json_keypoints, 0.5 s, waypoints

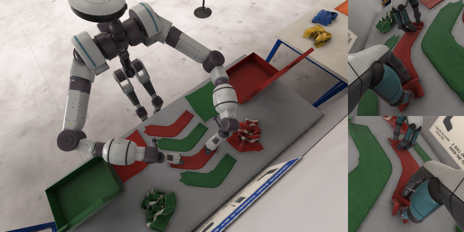R 735 -133 841, 1 1 -100, 67 74 1, 29, tips 22 32 153, 29 81 155, 6 81 154. L 811 119 842, 0 1 -100, -20 98 1, 26, tips 21 -33 154, 29 -79 155, 6 -80 155. Base. Camera 948 -192 1988, -38 20 -90, 59 80 -7
{"right": {"points": [734.7, -134.5, 960.9, 719.0, -151.2, 840.6, 751.8, -115.3, 841.2], "thumb": [21.8, 31.8, 153.2], "index": [29.3, 80.8, 154.8], "middle": [5.8, 81.0, 154.0]}, "left": {"points": [810.7, 118.4, 961.7, 806.2, 142.1, 841.9, 815.4, 96.7, 841.5], "thumb": [21.2, -32.6, 153.6], "index": [29.4, -78.6, 155.2], "middle": [5.9, -80.1, 154.7]}, "base": [0.0, 0.0, 0.000]}

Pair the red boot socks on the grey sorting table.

{"right": {"points": [739.5, -131.0, 957.2, 728.1, -142.8, 837.1, 750.8, -118.0, 837.2], "thumb": [21.8, 39.3, 153.2], "index": [30.0, 70.6, 154.0], "middle": [5.9, 73.4, 154.0]}, "left": {"points": [812.6, 113.3, 957.8, 809.9, 127.0, 837.9, 814.9, 102.3, 837.6], "thumb": [21.0, -43.1, 153.7], "index": [29.4, -64.9, 155.3], "middle": [5.9, -70.3, 154.7]}}
